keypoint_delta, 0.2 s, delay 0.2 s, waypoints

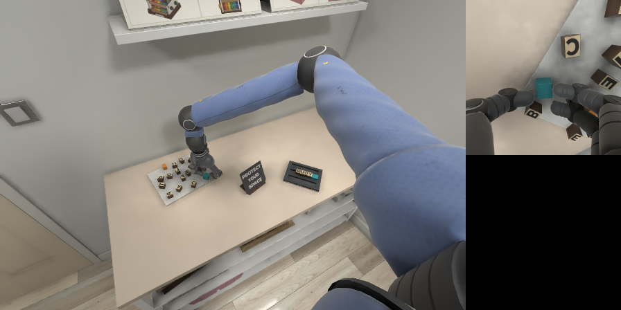R -125 779 658, 6 98 19, -90 -2 43, 24, tips 0 -24 159, 15 23 160, -15 22 160. Camera 811, 0 70 71, 100 0 0

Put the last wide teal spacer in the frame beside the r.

R501501499492500505506500498t500506500i500495500m500495500
